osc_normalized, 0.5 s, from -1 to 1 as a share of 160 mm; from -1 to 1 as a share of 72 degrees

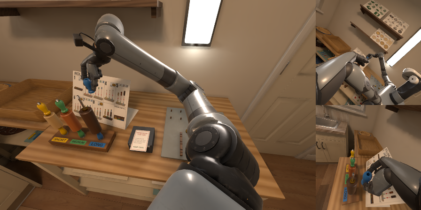R 559 -192 336, -8 33 -94, 100 4 -7, 5, tips 17 32 122, 25 62 124, 6 45 64, -14 43 57. L 169 295 547, -27 -93 -24, -96 28 -1, 96, tips 17 13 122, 29 -106 123, 6 -107 125, -18 -107 121. Base. Head -49 40. Camera 106 -64 568, 50 -58 -64, -76 -65 0

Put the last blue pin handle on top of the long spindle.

[0.041, 0.142, 0.093, 0.000, 0.000, 0.000, 1.00, 0.000, 0.000, 0.000, 0.000, 0.000, 0.000, 0.000, 0.000, 0.000, 0.000, 0.000, 0.000, 0.000, 0.000, 0.000, 0.000, 0.000, 0.000, -1.00, 0.000, 0.000, 0.000, 0.000, 0.000, 0.000, 0.000, 0.000, 0.000, 0.000, 0.000, 0.000, 0.000, 0.000, 0.000, 0.000, 0.000]
